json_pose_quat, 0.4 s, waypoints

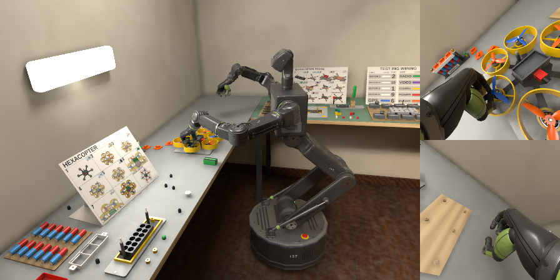R 399 -393 1009, 1 0 -100, 94 -34 1, 11, tips 17 29 106, 18 65 108, 6 44 74, -10 40 66, -21 39 59. L 589 112 871, -6 -4 -100, -91 42 4, 0, tips 18 -36 106, 19 -54 108, 7 -44 65, -10 -42 57, -22 -41 53. Base. Camera 311 1711 1590, 9 -91 -39, -99 -7 -8
{"right": {"position": [0.399, -0.393, 1.009], "rotation": [0.001, 0.819, 0.574, 0.005], "gripper": 0.011, "thumb": [0.017, 0.029, 0.106], "index": [0.018, 0.065, 0.108], "middle": [0.006, 0.044, 0.074], "ring": [-0.010, 0.040, 0.066], "little": [-0.021, 0.039, 0.059]}, "left": {"position": [0.589, 0.112, 0.871], "rotation": [0.036, 0.540, -0.841, 0.001], "gripper": 0.000, "thumb": [0.018, -0.036, 0.106], "index": [0.019, -0.054, 0.108], "middle": [0.007, -0.044, 0.065], "ring": [-0.010, -0.042, 0.057], "little": [-0.022, -0.041, 0.053]}, "base": [0.000, 0.000, 0.000]}

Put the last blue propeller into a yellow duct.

{"right": {"position": [0.399, -0.393, 1.010], "gripper": 0.010, "index": [0.017, 0.065, 0.108], "middle": [0.007, 0.044, 0.073]}, "left": {"position": [0.589, 0.112, 0.869], "rotation": [0.034, 0.539, -0.841, -0.001], "thumb": [0.018, -0.040, 0.104], "index": [0.020, -0.051, 0.106], "ring": [-0.010, -0.042, 0.058], "little": [-0.021, -0.041, 0.054]}}
